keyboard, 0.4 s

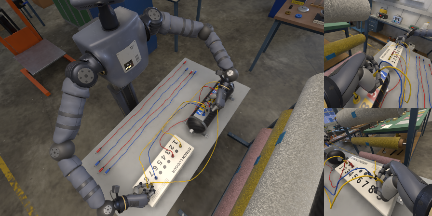R -136 884 98, 27 65 71, 93 0 -36, 1, tips 14 35 106, 19 56 108, 7 45 63, -10 43 56, -22 42 51. L 178 784 470, -74 66 -12, -16 0 99, 1, tips 18 -35 106, 20 -56 108, 7 -45 63, -10 -43 56, -22 -42 51. Base. Camera 978, -6 85 52, 100 8 0

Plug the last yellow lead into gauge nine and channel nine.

R> a1 f8 s2 x1 L> d1 f8 x1
